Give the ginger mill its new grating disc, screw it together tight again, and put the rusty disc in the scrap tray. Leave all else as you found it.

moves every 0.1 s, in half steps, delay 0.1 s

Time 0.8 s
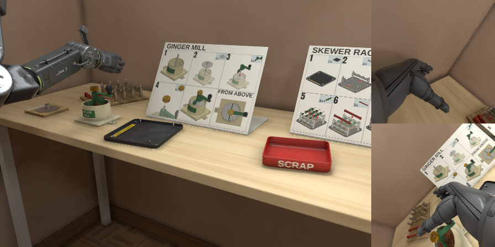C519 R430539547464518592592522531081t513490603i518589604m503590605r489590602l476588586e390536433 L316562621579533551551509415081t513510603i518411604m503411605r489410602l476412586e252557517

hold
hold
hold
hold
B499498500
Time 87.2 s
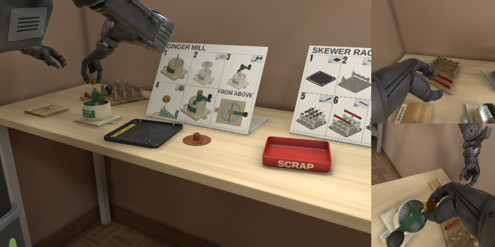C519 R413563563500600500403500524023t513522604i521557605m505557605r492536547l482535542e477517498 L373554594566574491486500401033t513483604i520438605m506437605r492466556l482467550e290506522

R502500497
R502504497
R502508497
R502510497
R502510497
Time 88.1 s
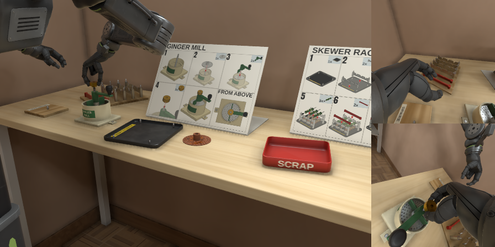C519 R414566563500600500403500524023t513522604i521557605m505557605r492536547l482535542e477518497 L373554594566574491486500401033t513483604i520438605m506437605r492466556l482467550e290506522

R501510496
R501510496
R502510497
R501510498500508500500
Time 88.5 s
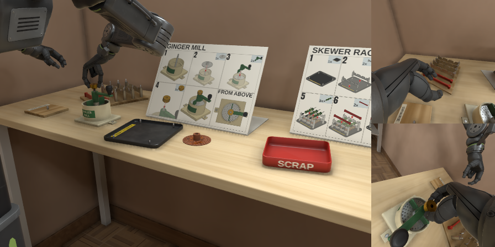C519 R414567563500600500403500524023t513522604i521557605m505557605r492536547l482535542e476519497 L373554594566574491486500401033t513483604i520438605m506437605r492466556l482467550e290506522

R500506497500524500500
R501502496500538500500e518502486
R501500496500548500500
R502500497500552500500
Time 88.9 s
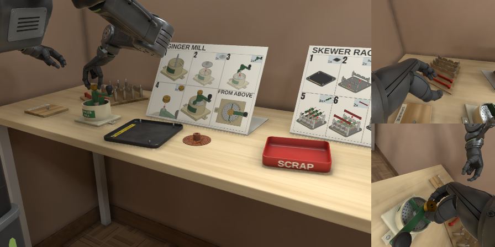C519 R414569563500600500407500536022t512522604i521557605m506557605r492536547l482535542e478520495 L373554594566574491486500401033t513483604i520438605m506437605r492466556l482467550e290506522

R502500497502554501500
R502500497502554501500
R501500496502554501500
R501498496500554500500
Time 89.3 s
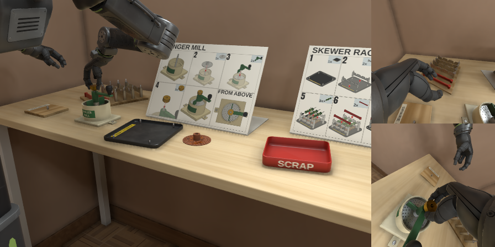C519 R414569563500600500421500561022t512522604i521557605m506557605r492536547l482535542e480522492 L373554594566574491486500401033t513483604i520438605m506437605r492466556l482467550e290506522

R501498496500554500500
R501500496500544500500
R501500496502528501500
R500498497502514501500
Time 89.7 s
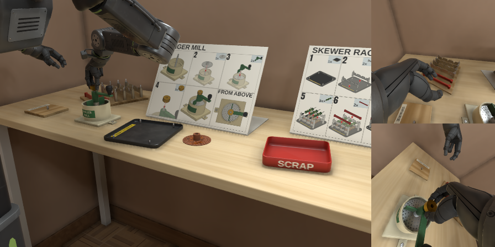C519 R414569563500600500440500580022t512522604i521557605m506557605r492536547l482535542e480524490 L373554594566574491486500401033t513483604i520438605m506437605r492466556l482467550e290506522

hold
R501498498500502500500
hold
hold
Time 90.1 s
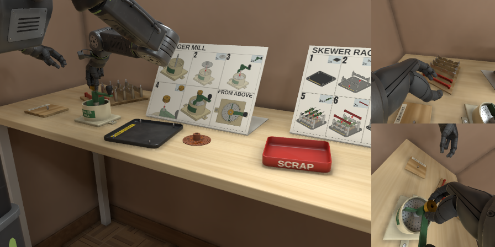C519 R414569563500600500443500582022t512522604i521557605m506557605r492536547l482535542e480525490 L374554594566574491486500401033t513483604i520438605m506437605r492466556l482467550e290506522

Rt502509498i499495499m500496498
Rt499500500i500499500m500499500
R501500496t500499500i500501500m500501500
Rt500499500i500502500m500502500
Rt500499500i500503500m500502500
Rt500498500i500503500m500503500
Rt500497500i500503500m500503500
R501498498
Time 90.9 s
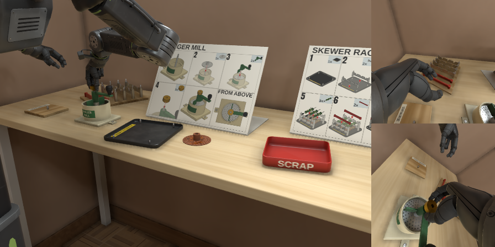C519 R414569562500600500443500583030t512518604i521561606m506561605r492536547l482535542e480525490 L374554594566574491486500401033t513483604i520438605m506437605r492466556l482467550e290506522

Rt501498500r500500502l500499503
Ri499500500r500499503
Rr500499506l500498505
Rr500499505l500499502
R517498508
